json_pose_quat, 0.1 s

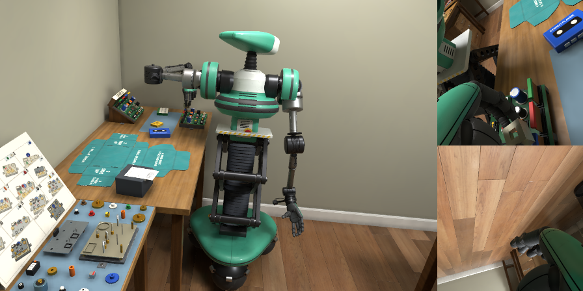R -200 -287 452, -95 32 -1, -20 -63 -75, 96, tips 15 -12 123, 21 106 124, 4 106 125, -13 107 122, -28 104 102. L 292 355 914, -1 -1 -100, 92 39 -2, 26, tips 15 -25 124, 24 -66 125, 7 -65 126, -10 -43 56, -22 -42 51. Base. Camera -1708 49 1546, 91 4 -41, 8 -99 7
{"right": {"position": [-0.200, -0.287, 0.452], "rotation": [0.389, -0.686, -0.185, 0.586], "gripper": 0.096, "thumb": [0.015, -0.012, 0.123], "index": [0.021, 0.106, 0.124], "middle": [0.004, 0.106, 0.125], "ring": [-0.013, 0.107, 0.122], "little": [-0.028, 0.104, 0.102]}, "left": {"position": [0.292, 0.355, 0.914], "rotation": [0.003, -0.553, -0.833, 0.008], "gripper": 0.026, "thumb": [0.015, -0.025, 0.124], "index": [0.024, -0.066, 0.125], "middle": [0.007, -0.065, 0.126], "ring": [-0.010, -0.043, 0.056], "little": [-0.022, -0.042, 0.051]}, "base": [0.000, 0.000, 0.000]}

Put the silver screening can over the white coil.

{"left": {"position": [0.298, 0.312, 0.900], "rotation": [0.000, -0.657, -0.754, 0.012], "gripper": 0.011, "thumb": [0.016, -0.037, 0.122], "index": [0.023, -0.060, 0.124], "middle": [0.006, -0.058, 0.123], "little": [-0.021, -0.042, 0.051]}}
